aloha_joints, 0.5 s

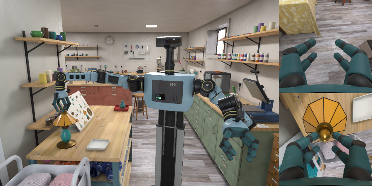R joints 66 104 -64 74 95 -94 -120, 294 -676 1069, 0 0 -100, -4 100 0, 29, tips 18 -23 131, 19 23 131, -19 23 131, -19 -22 131. L joints 27 47 -11 115 27 -79 124, 597 348 1110, 80 14 -58, 17 -98 0, 41, tips 18 29 131, 19 -29 131, -19 -29 131, -19 29 131. Torso joints 751. Base. Camera 1234 208 1441, -92 -32 -21, -33 94 1
[0.474, 0.818, -0.193, 2.016, 0.476, -1.378, 2.164, 0.37, 0.018, 0.029, 0.131, 0.019, -0.029, 0.131, -0.019, -0.029, 0.131, -0.019, 0.029, 0.131, 1.147, 1.813, -1.114, 1.299, 1.652, -1.639, -2.102, 0.26, 0.018, -0.023, 0.131, 0.019, 0.023, 0.131, -0.019, 0.023, 0.131, -0.019, -0.022, 0.131, 0.751, 0.000, 0.000, 0.000]

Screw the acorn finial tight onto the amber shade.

[0.474, 0.818, -0.193, 2.014, 0.476, -1.376, 2.163, 0.37, 0.018, 0.029, 0.131, 0.019, -0.029, 0.131, -0.019, -0.029, 0.131, -0.019, 0.029, 0.131, 1.142, 1.846, -1.123, 1.363, 1.672, -1.627, -2.635, 0.01, 0.018, -0.007, 0.126, 0.019, 0.001, 0.124, -0.019, 0.001, 0.124, -0.019, 0.000, 0.123, 0.751, 0.000, 0.000, 0.000]
